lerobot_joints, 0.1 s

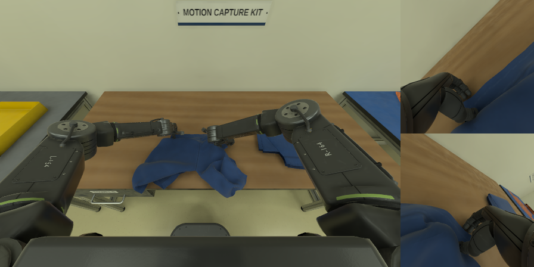R joints 83 14 -128 81 -125 74 -44, 548 -130 816, 0 0 -100, 64 -77 0, 27, tips 13 19 105, 17 59 105, 3 59 105, -10 60 102, -24 61 92. L joints 73 30 -110 76 37 -43 80, 612 150 815, 0 0 -100, -100 0 0, 27, tips 13 -19 105, 17 -59 105, 3 -59 105, -10 -60 102, -23 -61 91. Torso joints 776. Base. Head 0 52. Camera 130 0 1439, 62 0 -79, 0 -100 0
{"right_j1.pos": 83.0, "right_j2.pos": 14.0, "right_j3.pos": -127.8, "right_j4.pos": 81.1, "right_j5.pos": -124.5, "right_j6.pos": 73.7, "right_j7.pos": -43.5, "right_grip.pos": 34, "right_thumb_x.pos": 12.5, "right_thumb_y.pos": 19.4, "right_thumb_z.pos": 104.6, "right_index_x.pos": 17.4, "right_index_y.pos": 58.9, "right_index_z.pos": 105.1, "right_middle_x.pos": 3.5, "right_middle_y.pos": 59.3, "right_middle_z.pos": 105.2, "right_ring_x.pos": -10.1, "right_ring_y.pos": 60.0, "right_ring_z.pos": 102.2, "right_little_x.pos": -23.6, "right_little_y.pos": 61.5, "right_little_z.pos": 91.6, "left_j1.pos": 73.1, "left_j2.pos": 29.8, "left_j3.pos": -109.9, "left_j4.pos": 76.3, "left_j5.pos": 37.0, "left_j6.pos": -43.0, "left_j7.pos": 80.3, "left_grip.pos": 34, "left_thumb_x.pos": 12.7, "left_thumb_y.pos": -19.3, "left_thumb_z.pos": 104.7, "left_index_x.pos": 17.3, "left_index_y.pos": -58.9, "left_index_z.pos": 105.0, "left_middle_x.pos": 3.4, "left_middle_y.pos": -59.5, "left_middle_z.pos": 105.1, "left_ring_x.pos": -10.5, "left_ring_y.pos": -59.9, "left_ring_z.pos": 102.1, "left_little_x.pos": -23.4, "left_little_y.pos": -61.3, "left_little_z.pos": 91.4, "t1.pos": 775.9, "forward.pos": 0.0, "left.pos": 0.0, "turn_left.pos": 0.0, "pan.pos": 0.0, "tilt.pos": 51.6}

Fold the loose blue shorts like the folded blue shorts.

{"right_j1.pos": 82.6, "right_j2.pos": 13.9, "right_j3.pos": -127.9, "right_j4.pos": 80.5, "right_j5.pos": -124.7, "right_j6.pos": 73.4, "right_j7.pos": -43.6, "right_grip.pos": 34, "right_thumb_x.pos": 12.9, "right_thumb_y.pos": 18.9, "right_thumb_z.pos": 104.1, "right_index_x.pos": 17.4, "right_index_y.pos": 58.8, "right_index_z.pos": 105.6, "right_middle_x.pos": 3.5, "right_middle_y.pos": 59.2, "right_middle_z.pos": 105.2, "right_ring_x.pos": -10.1, "right_ring_y.pos": 60.6, "right_ring_z.pos": 102.2, "right_little_x.pos": -23.5, "right_little_y.pos": 61.3, "right_little_z.pos": 91.6, "left_j1.pos": 72.6, "left_j2.pos": 29.6, "left_j3.pos": -109.9, "left_j4.pos": 75.8, "left_j5.pos": 36.7, "left_j6.pos": -42.7, "left_j7.pos": 80.4, "left_grip.pos": 34, "left_thumb_x.pos": 12.2, "left_thumb_y.pos": -19.7, "left_thumb_z.pos": 104.5, "left_index_x.pos": 17.3, "left_index_y.pos": -58.9, "left_index_z.pos": 105.0, "left_middle_x.pos": 3.4, "left_middle_y.pos": -59.8, "left_middle_z.pos": 105.0, "left_ring_x.pos": -10.5, "left_ring_y.pos": -59.8, "left_ring_z.pos": 102.2, "left_little_x.pos": -23.3, "left_little_y.pos": -61.1, "left_little_z.pos": 91.4, "t1.pos": 775.8, "forward.pos": 0.0, "left.pos": 0.0, "turn_left.pos": 0.0, "pan.pos": -0.1, "tilt.pos": 51.6}
